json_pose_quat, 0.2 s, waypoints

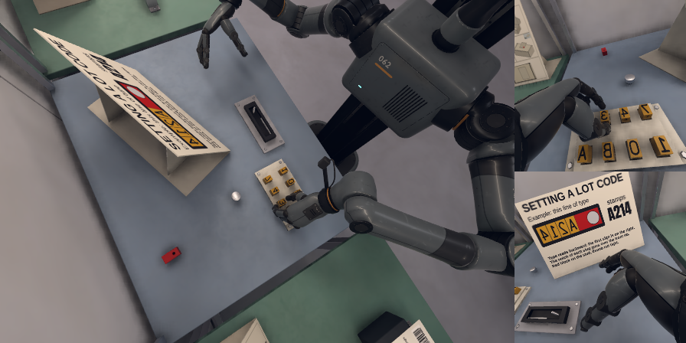R 374 -411 118, 22 70 -68, 88 -44 -16, 96, tips 17 -13 122, 29 106 123, 6 107 125, -18 107 121. L 531 18 37, -4 -37 -93, -100 -2 5, 16, tips 17 -24 124, 26 -69 125, 6 -44 75, -13 -40 67. Base. Camera 713 -14 715, -27 -13 -95, -72 69 11
{"right": {"position": [0.374, -0.411, 0.118], "rotation": [0.269, -0.796, -0.455, -0.294], "gripper": 0.096, "thumb": [0.017, -0.013, 0.122], "index": [0.029, 0.106, 0.123], "middle": [0.006, 0.107, 0.125], "ring": [-0.018, 0.107, 0.121]}, "left": {"position": [0.531, 0.018, 0.037], "rotation": [0.150, 0.705, -0.683, 0.118], "gripper": 0.016, "thumb": [0.017, -0.024, 0.124], "index": [0.026, -0.069, 0.125], "middle": [0.006, -0.044, 0.075], "ring": [-0.013, -0.040, 0.067]}, "base": [0.000, 0.000, 0.000]}

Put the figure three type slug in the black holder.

{"right": {"position": [0.374, -0.412, 0.118], "rotation": [0.272, -0.794, -0.452, -0.301]}, "left": {"position": [0.531, 0.018, 0.034], "gripper": 0.000, "thumb": [0.018, -0.036, 0.121], "index": [0.025, -0.058, 0.123], "middle": [0.006, -0.044, 0.073], "ring": [-0.013, -0.040, 0.065]}}
